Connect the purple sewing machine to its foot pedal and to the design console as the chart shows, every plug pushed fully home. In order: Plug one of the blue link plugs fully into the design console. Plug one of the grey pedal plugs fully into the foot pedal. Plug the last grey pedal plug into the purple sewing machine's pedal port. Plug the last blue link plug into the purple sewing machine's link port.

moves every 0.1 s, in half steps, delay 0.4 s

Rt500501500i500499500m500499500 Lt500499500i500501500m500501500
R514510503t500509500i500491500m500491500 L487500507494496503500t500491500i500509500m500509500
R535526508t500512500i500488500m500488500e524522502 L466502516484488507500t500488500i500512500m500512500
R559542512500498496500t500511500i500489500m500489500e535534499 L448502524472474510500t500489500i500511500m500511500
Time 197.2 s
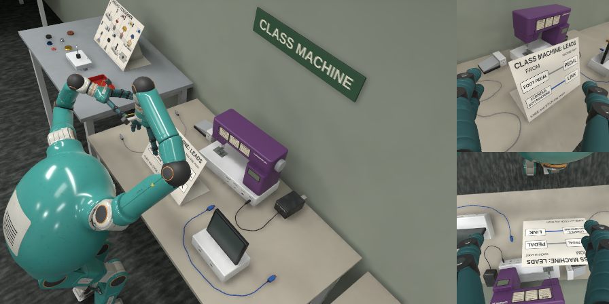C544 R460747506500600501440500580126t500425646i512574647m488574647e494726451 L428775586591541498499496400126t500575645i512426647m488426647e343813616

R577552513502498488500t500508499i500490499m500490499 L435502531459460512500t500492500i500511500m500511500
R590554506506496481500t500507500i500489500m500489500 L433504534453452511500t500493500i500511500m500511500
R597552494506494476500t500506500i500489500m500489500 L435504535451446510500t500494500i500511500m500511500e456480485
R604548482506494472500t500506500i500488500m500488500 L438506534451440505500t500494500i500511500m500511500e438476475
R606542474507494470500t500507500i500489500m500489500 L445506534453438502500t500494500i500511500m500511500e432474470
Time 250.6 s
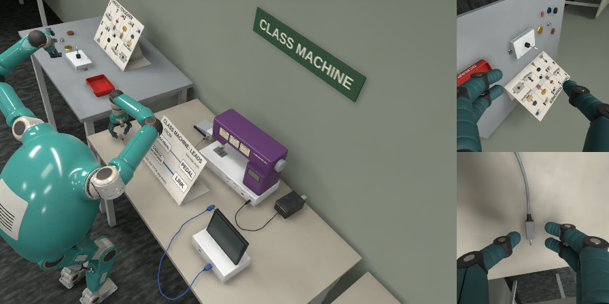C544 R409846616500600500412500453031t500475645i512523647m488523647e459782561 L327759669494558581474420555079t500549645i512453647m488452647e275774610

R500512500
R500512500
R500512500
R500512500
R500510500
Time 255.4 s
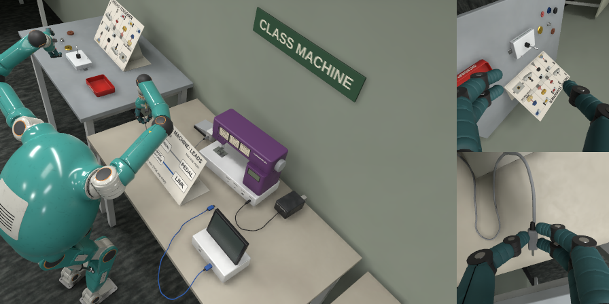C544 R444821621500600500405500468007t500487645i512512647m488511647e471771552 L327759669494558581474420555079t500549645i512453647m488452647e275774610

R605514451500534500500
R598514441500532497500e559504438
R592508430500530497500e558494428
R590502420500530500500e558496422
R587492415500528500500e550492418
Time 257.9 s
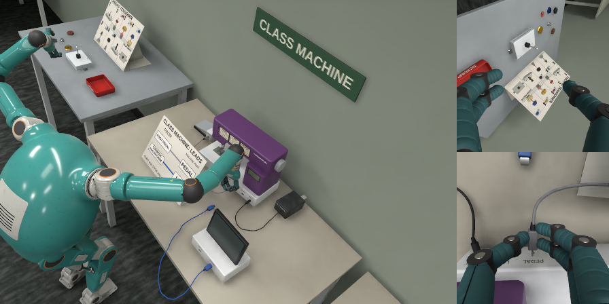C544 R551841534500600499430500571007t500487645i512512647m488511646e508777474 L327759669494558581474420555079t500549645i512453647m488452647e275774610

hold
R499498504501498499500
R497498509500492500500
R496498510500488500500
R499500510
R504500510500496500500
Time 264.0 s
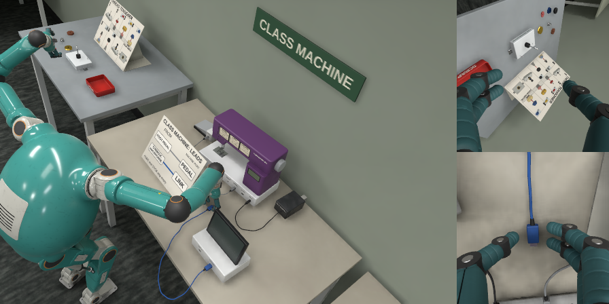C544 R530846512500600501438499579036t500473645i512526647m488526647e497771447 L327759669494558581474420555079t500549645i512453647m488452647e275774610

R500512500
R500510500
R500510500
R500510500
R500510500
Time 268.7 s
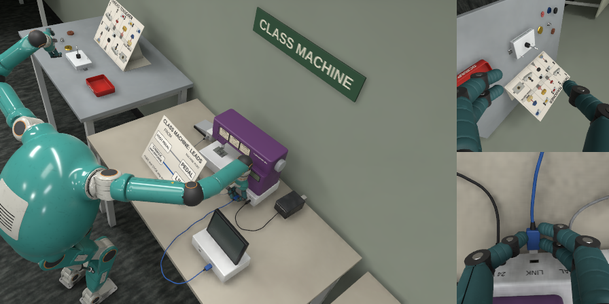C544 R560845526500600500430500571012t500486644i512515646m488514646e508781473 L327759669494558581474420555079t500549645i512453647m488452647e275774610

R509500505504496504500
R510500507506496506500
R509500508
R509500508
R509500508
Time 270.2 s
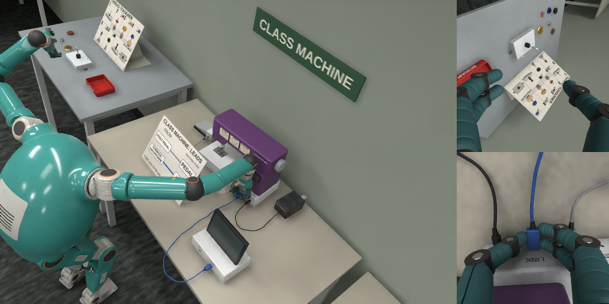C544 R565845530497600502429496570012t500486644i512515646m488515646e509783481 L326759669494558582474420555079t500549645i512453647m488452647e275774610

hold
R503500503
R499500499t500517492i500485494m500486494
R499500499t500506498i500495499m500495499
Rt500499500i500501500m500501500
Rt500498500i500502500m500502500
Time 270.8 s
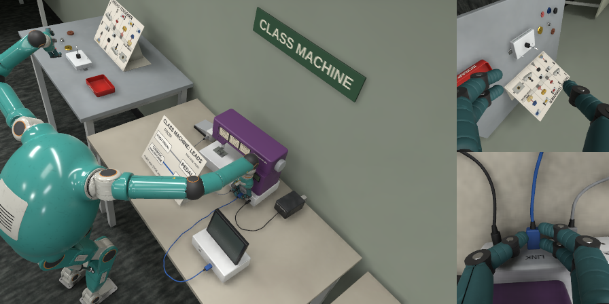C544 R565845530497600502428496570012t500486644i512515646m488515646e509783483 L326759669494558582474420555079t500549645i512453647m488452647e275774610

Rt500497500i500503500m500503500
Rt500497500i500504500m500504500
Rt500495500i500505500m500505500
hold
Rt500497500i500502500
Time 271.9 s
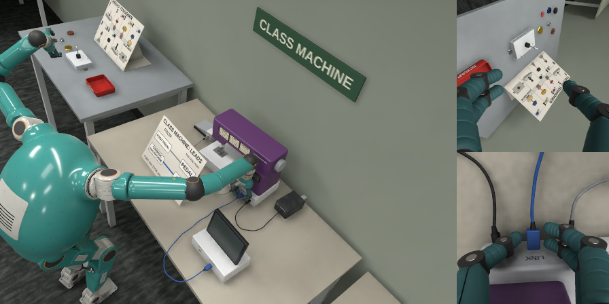C544 R565845530497600503429496570027t500478645i512522647m488522647e509783481 L327759669494558581474420555079t500549645i512453647m488452647e275774610

R477448501504500470500t500487500i500513500m500513500
R477438503508500457500t500485500i500515500m500515500
R476444499510500457500i500512500
R474456495512500464500
R474466486511500474500
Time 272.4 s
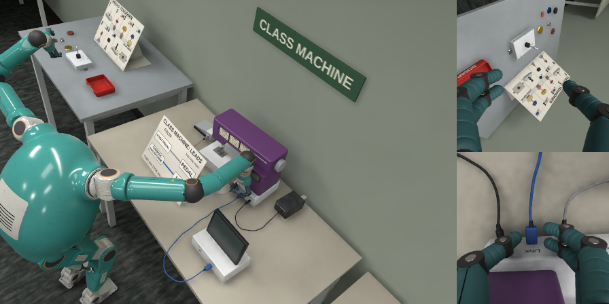C544 R563839529503600503429500570029t500476645i512522647m488523647e508779475 L327759669494558581474420555079t500549645i512453647m488452647e275774610

R476472482508498483500
R484484488
R496494496501500499500
R500500500
hold
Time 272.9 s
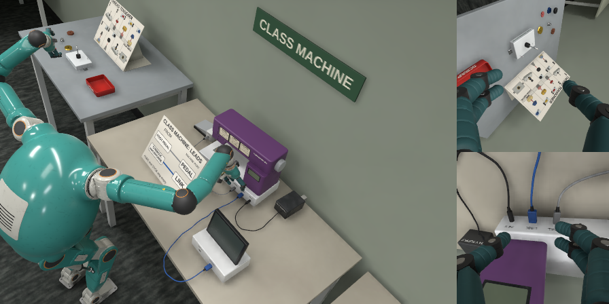C544 R557825528537592512432518571058t500462645i512537647m488537647e501772456 L327759669494558581474420555079t500549645i512453647m488452647e275774610

R500496500t500496500i500504500m500504500
R501478499497500497500t500490500i500511500m500510500
R501456496494502492500i500510500m500510500
R500438486491504480500
R495428476492504470500
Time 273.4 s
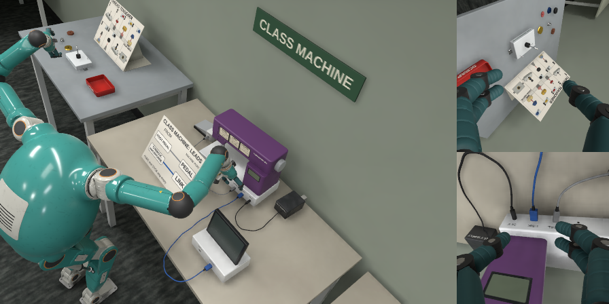C544 R555823527540591514433519571059t500462645i512537647m488537647e499771452 L327759669494558581474420555079t500549645i512453647m488452647e275774610

R494434469503500465500
R495446465516496463500
R493462455522494468500e442496419
R489476448521494475500e435500421
R488488449515496484500
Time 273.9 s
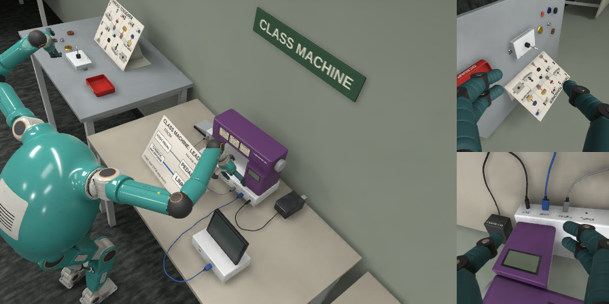C544 R555810524552585508438532571078t500452645i512547647m488547647e498769450 L327759669494558581474420555079t500549645i512453647m488452647e275774610

R489494456507498490500
R494496475
hold
hold
hold
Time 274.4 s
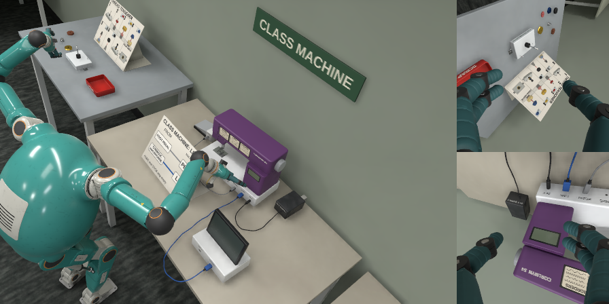C544 R554801512572566522444536575079t500452645i512547647m488547647e482768430 L327759669494558581474420555079t500549645i512453647m488452647e275774610

hold
hold
hold
hold
hold
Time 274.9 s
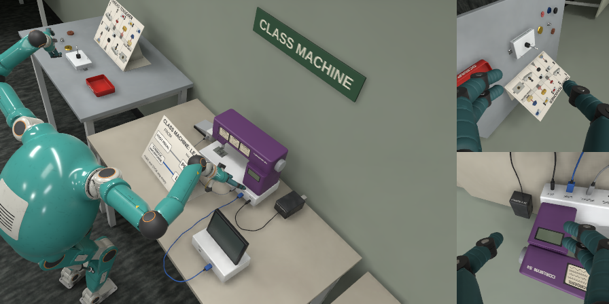C544 R553800509573564523444536575079t500452645i512547647m488547647e479768427 L327759669494558581474420555079t500549645i512453647m488452647e275774610

hold
hold
hold
hold
hold
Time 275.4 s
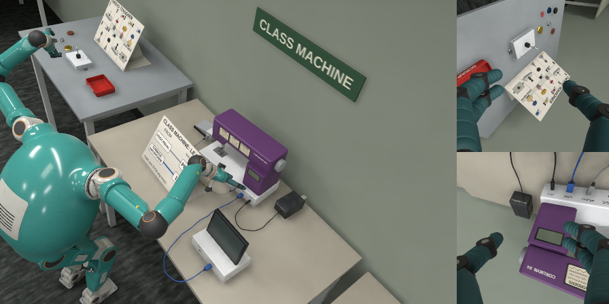C544 R553800509573564523444536575079t500452645i512547647m488547647e479768428 L327759669494558581474420555079t500549645i512453647m488452647e275774610

hold
hold
hold
hold
hold
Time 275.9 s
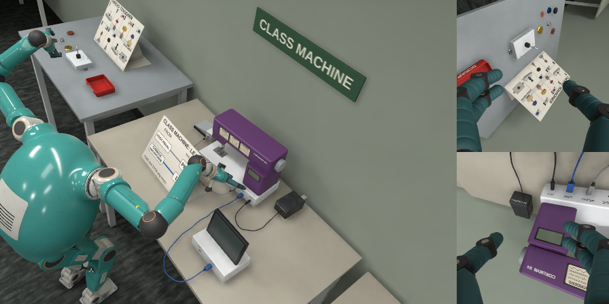C544 R553800509573564523444536575079t500452645i512547647m488547647e479768428 L327759669494558581474420555079t500549645i512453647m488452647e275774610

done
